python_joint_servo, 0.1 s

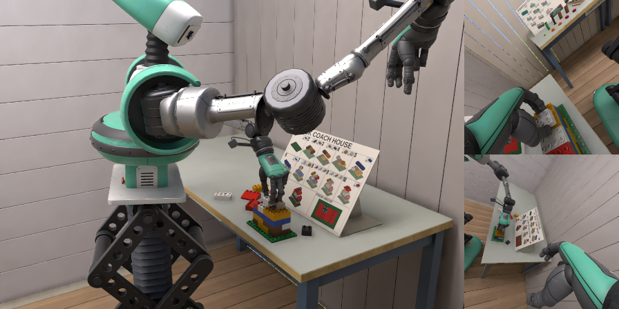R joints 99 43 -47 56 101 -111 -50, 524 -308 1287, 0 1 -100, 27 96 1, 77, tips 15 1 124, 24 93 125, 6 92 125, -10 40 66, -22 39 59. L joints 45 58 -67 123 69 -51 -17, 351 78 884, 0 0 -100, -29 96 0, 25, tips 15 -26 124, 23 -66 125, 6 -67 125, -10 -43 56, -22 -42 51. Torso joints 315. Base. Camera -20 -1161 1426, 19 94 -30, 98 -20 -1
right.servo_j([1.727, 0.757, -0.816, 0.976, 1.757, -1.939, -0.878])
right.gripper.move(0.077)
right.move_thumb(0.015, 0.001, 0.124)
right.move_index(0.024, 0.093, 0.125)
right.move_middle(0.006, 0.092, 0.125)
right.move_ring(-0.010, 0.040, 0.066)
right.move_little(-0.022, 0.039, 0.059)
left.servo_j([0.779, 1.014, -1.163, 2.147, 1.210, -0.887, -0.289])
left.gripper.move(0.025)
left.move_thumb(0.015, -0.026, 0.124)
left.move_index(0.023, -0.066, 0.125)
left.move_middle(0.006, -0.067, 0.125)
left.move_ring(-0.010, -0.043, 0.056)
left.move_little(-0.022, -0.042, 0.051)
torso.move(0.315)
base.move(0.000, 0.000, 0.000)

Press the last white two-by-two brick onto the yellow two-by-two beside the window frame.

right.move_index(0.024, 0.094, 0.125)
right.move_little(-0.021, 0.040, 0.059)
left.servo_j([0.765, 1.002, -1.173, 2.119, 1.200, -0.867, -0.307])
left.gripper.move(0.010)
left.move_thumb(0.019, -0.059, 0.111)
left.move_index(0.021, -0.048, 0.119)
left.move_middle(0.005, -0.051, 0.118)
left.move_ring(-0.010, -0.044, 0.056)
left.move_little(-0.021, -0.041, 0.052)
